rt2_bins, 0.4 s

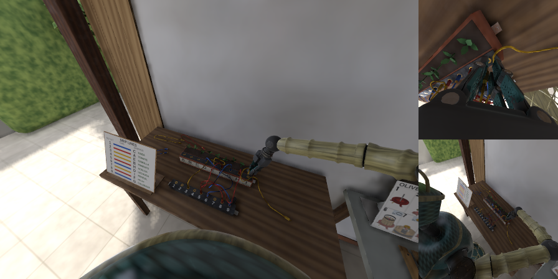R 710 -14 137, -19 26 -95, -80 -60 0, 12. Base. Head 23 42. Camera 128 32 862, 69 29 -66, 39 -92 0

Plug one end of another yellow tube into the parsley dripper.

0 125 127 128 128 128 93 254 128 128 128 128 128
